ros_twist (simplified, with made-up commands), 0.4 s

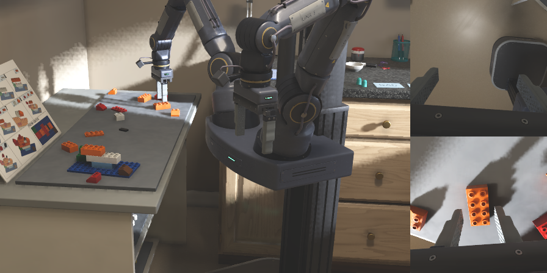R 153 -608 59, 0 1 -100, 2 -100 -1, 43. L 300 390 242, 0 0 -100, 0 -100 0, 110. Base. Camera 833 1307 632, -39 -85 -34, -91 41 1

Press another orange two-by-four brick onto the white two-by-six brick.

right_twist: {linear: {x: 0.002, y: -0.001, z: -0.060}, angular: {x: 0.01, y: 0.01, z: 0.02}}
right_gripper: {position: 0.003}
left_twist: {linear: {x: 0.000, y: 0.000, z: 0.000}, angular: {x: 0.00, y: 0.00, z: 0.00}}
left_gripper: {position: 0.110}
cmd_vel: {linear: {x: 0.000, y: 0.000}, angular: {z: 0.000}}
